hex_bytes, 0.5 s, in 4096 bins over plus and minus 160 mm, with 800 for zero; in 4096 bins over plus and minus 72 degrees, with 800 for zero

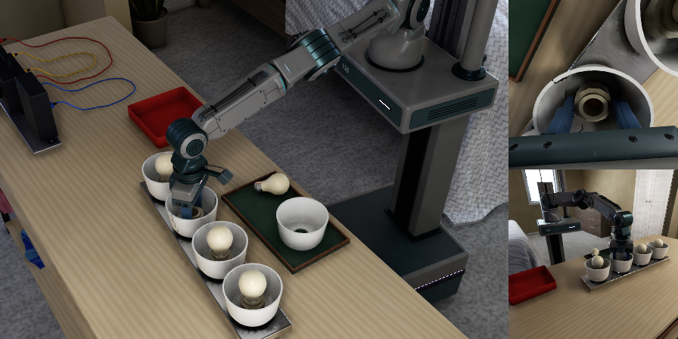R -143 1029 1034, -1 100 -1, -28 -1 -96, 51. Camera 1087, 0 65 76, 100 0 0

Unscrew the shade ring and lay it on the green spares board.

7FA7FC7F8802802173979
